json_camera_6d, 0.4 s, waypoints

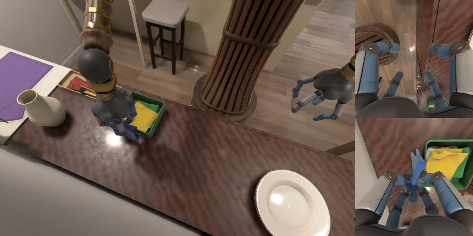R -219 24 652, -5 55 83, 91 -31 26, 7, tips 0 -13 176, 14 2 175, 1 13 176, -14 -1 175. L 537 -51 692, -9 49 87, 39 82 -42, 99, tips 0 59 179, 59 0 179, 0 -59 179, -59 0 179. Base. Camera 745, 2 -47 -88
{"right": {"position": [-0.219, 0.024, 0.652], "rotation": [-0.402, -0.777, 0.484, 0.914, -0.309, 0.263], "gripper": 0.007, "thumb": [0.000, -0.013, 0.176], "index": [0.014, 0.002, 0.175], "middle": [0.001, 0.013, 0.176], "ring": [-0.014, -0.001, 0.175]}, "left": {"position": [0.537, -0.051, 0.692], "rotation": [0.915, -0.305, 0.264, 0.393, 0.817, -0.422], "gripper": 0.099, "thumb": [0.000, 0.059, 0.179], "index": [0.059, 0.000, 0.179], "middle": [0.000, -0.059, 0.179], "ring": [-0.059, 0.000, 0.179]}, "base": [0.000, 0.000, 0.000]}

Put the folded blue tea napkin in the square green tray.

{"right": {"position": [-0.177, -0.048, 0.752], "rotation": [-0.399, -0.793, 0.459, 0.916, -0.323, 0.238], "gripper": 0.000, "thumb": [0.000, -0.010, 0.174], "index": [0.008, 0.000, 0.172], "middle": [0.000, 0.008, 0.173], "ring": [-0.011, 0.000, 0.173]}, "left": {"position": [0.537, -0.051, 0.692], "rotation": [0.915, -0.304, 0.265, 0.393, 0.817, -0.421], "gripper": 0.099, "thumb": [0.000, 0.059, 0.179], "index": [0.060, 0.000, 0.179], "middle": [0.000, -0.060, 0.179], "ring": [-0.059, 0.000, 0.179]}, "base": [0.000, 0.000, 0.000]}
